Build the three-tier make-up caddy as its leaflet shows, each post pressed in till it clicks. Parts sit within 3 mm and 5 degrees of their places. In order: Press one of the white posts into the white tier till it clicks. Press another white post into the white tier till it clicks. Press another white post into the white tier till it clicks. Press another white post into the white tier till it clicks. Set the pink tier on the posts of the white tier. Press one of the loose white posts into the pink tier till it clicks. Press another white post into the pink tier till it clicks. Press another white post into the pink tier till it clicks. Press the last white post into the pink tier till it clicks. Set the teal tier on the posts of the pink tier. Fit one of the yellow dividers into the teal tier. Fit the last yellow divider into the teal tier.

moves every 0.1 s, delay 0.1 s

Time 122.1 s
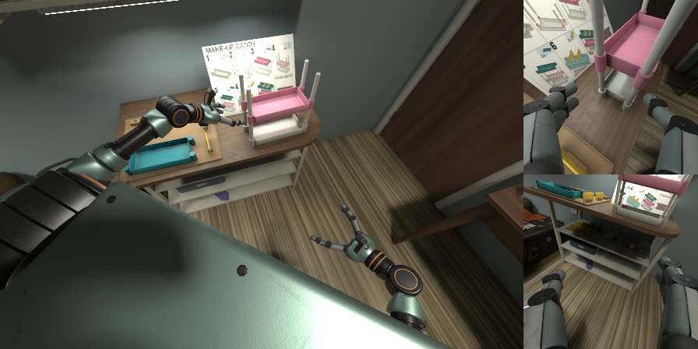C559 R560658300445535576573477564126t500425646i512574647m488574647e563621184 L468626394556559558572499431103t500561646i512441648m488441648e390591295

L451521499497513504500t500505500i500492499m500493499
L451519495497512503500t500505499
L449517492498512503500t500503500
L448514489499512503500m500499500
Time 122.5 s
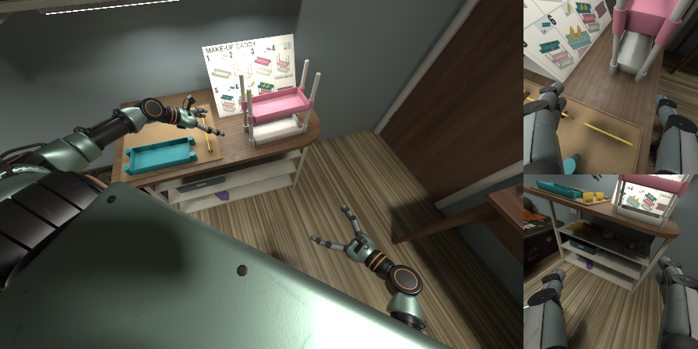C559 R560658300445535576573477564126t500425646i512574647m488574647e563621184 L448636394562565544558499419126t500574646i512426646m488427646e384579296

L447512487499512503500
L448510484499511503500
L450509482500510502500
L448507479500509502500
